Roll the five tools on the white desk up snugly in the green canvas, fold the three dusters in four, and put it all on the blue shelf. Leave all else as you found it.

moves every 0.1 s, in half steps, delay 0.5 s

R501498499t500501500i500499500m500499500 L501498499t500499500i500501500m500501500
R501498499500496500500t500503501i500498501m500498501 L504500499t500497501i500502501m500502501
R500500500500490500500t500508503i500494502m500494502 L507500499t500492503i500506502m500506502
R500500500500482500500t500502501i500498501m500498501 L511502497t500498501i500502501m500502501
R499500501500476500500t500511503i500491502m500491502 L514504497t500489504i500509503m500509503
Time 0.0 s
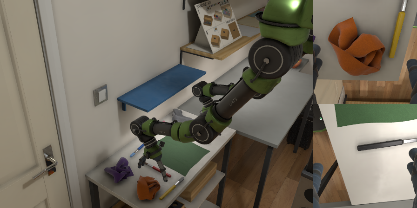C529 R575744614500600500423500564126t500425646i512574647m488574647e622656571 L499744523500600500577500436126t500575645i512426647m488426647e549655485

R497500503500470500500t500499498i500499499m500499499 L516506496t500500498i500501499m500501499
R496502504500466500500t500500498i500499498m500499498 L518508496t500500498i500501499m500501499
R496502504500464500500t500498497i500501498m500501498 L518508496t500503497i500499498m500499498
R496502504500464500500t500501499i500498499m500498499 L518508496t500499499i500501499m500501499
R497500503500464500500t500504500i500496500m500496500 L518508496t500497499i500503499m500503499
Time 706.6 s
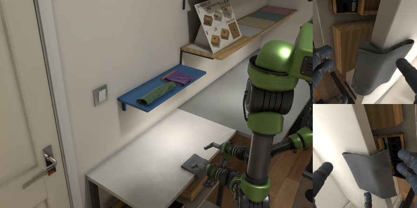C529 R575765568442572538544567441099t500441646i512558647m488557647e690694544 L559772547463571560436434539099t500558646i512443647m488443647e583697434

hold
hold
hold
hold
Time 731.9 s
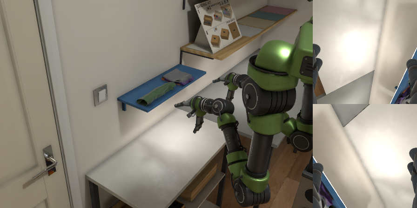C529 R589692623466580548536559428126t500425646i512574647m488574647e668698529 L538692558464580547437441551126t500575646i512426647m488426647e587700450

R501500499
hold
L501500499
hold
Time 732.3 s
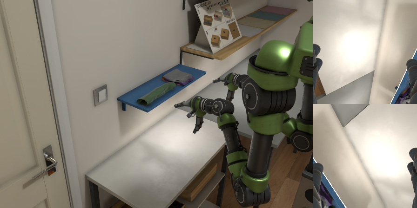C529 R589692623466580548536559428126t500425646i512574647m488574647e668698529 L538692558463580547437441551126t500575646i512426647m488426647e587700450

hold
hold
hold
hold
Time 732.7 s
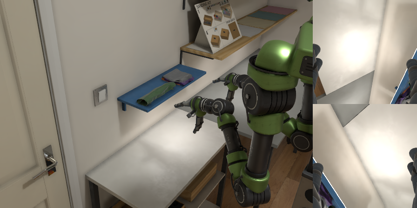C529 R589692623466580548536559428126t500425646i512574647m488574647e668698529 L538692558463580547437441551126t500575646i512426647m488426647e587700450

done
